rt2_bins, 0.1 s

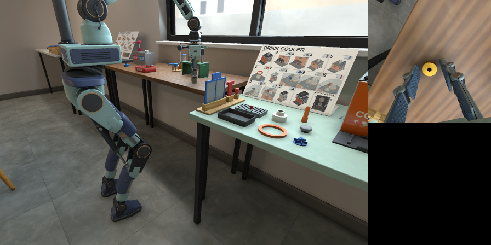R 482 -170 807, 1 0 -100, 54 84 1, 44. Base. Camera -204 -1029 1036, 53 74 -42, 81 -58 0

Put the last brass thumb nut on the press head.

0 128 128 128 128 128 128 173 128 128 128
